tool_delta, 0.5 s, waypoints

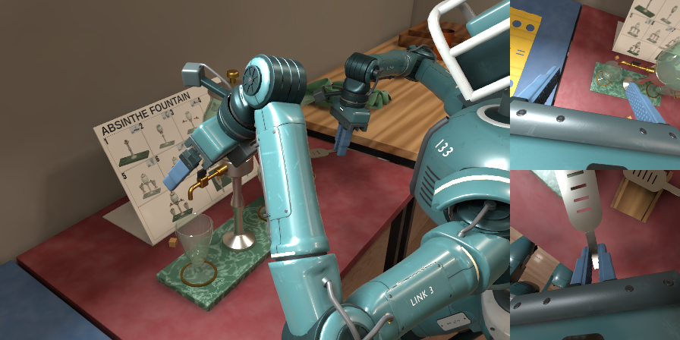R 205 553 1035, -17 99 -4, -28 0 96, 11. L -91 350 611, -53 75 39, 58 -1 82, 102. Base. Camera 709, -1 51 86, 100 1 0

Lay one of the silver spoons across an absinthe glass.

R560407484489500572490 L500500500 B500500500
